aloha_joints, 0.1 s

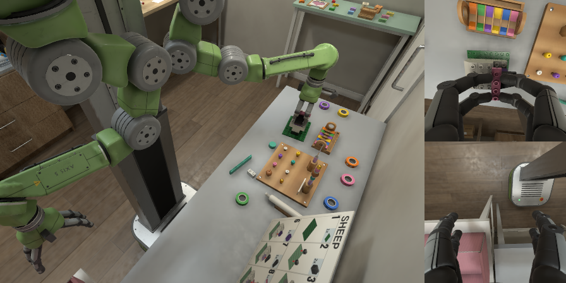R joints 98 -67 75 92 136 125 -52, 51 -405 103, 0 0 -100, 0 100 0, 126, tips 18 -74 147, 18 74 147, -18 74 147, -18 -74 147. L joints 42 -25 83 40 42 -123 99, 377 466 112, 0 0 -100, 15 -99 0, 10, tips 19 14 130, 18 -12 130, -18 -12 130, -18 14 131. Torso joints 836. Base. Camera 514 -331 786, -39 52 -76, 80 60 0
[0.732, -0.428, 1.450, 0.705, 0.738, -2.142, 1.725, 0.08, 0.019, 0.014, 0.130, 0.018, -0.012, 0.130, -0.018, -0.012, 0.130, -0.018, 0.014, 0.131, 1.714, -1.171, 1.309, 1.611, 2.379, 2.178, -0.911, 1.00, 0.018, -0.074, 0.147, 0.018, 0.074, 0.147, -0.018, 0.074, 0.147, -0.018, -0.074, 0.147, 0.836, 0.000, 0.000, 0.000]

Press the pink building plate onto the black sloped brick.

[0.732, -0.426, 1.440, 0.706, 0.732, -2.131, 1.719, 0.00, 0.019, 0.010, 0.127, 0.018, -0.002, 0.124, -0.018, -0.003, 0.125, -0.018, 0.003, 0.125, 1.714, -1.171, 1.309, 1.612, 2.379, 2.178, -0.910, 1.00, 0.018, -0.074, 0.147, 0.018, 0.074, 0.147, -0.018, 0.074, 0.147, -0.018, -0.074, 0.147, 0.836, 0.000, 0.000, 0.000]
